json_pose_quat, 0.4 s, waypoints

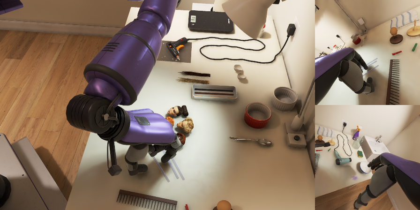R 657 86 1011, 0 0 -100, 100 0 0, 168, tips 26 -18 216, 37 182 218, 7 183 219, -22 184 213, -49 181 180. L 605 506 778, -1 0 -100, -17 -98 0, 26, tips 28 -48 200, 27 -123 206, 11 -76 129, -18 -70 115, -38 -68 104. Camera 1019 186 1614, -53 43 -73, 63 78 0
{"right": {"position": [0.657, 0.086, 1.011], "rotation": [0.000, 0.707, 0.707, 0.000], "gripper": 0.168, "thumb": [0.026, -0.018, 0.216], "index": [0.037, 0.182, 0.218], "middle": [0.007, 0.183, 0.219], "ring": [-0.022, 0.184, 0.213], "little": [-0.049, 0.181, 0.180]}, "left": {"position": [0.605, 0.506, 0.778], "rotation": [0.002, 0.996, -0.087, -0.003], "gripper": 0.026, "thumb": [0.028, -0.048, 0.200], "index": [0.027, -0.123, 0.206], "middle": [0.011, -0.076, 0.129], "ring": [-0.018, -0.070, 0.115], "little": [-0.038, -0.068, 0.104]}}

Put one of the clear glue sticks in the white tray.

{"left": {"position": [0.623, 0.523, 0.779], "rotation": [-0.003, 0.999, -0.040, 0.000], "gripper": 0.012, "thumb": [0.029, -0.055, 0.196], "index": [0.030, -0.108, 0.197], "middle": [0.011, -0.076, 0.130], "ring": [-0.018, -0.070, 0.116], "little": [-0.037, -0.068, 0.105]}}
